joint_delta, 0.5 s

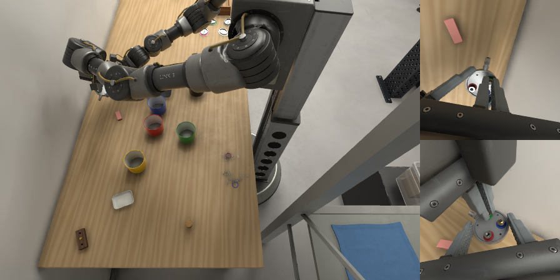R joints 37 8 -58 66 -8 -15 22, 673 53 894, 68 62 -39, 73 -64 23, 64. L joints 62 1 -52 44 -69 -51 -158, 681 73 911, 29 -3 -96, 95 11 29, 6. Torso joints 849. Base. Camera 96 702 1724, 8 -49 -87, -99 -16 1

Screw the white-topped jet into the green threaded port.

R500501500502500499500490 L502499499497498499499507 B500500500
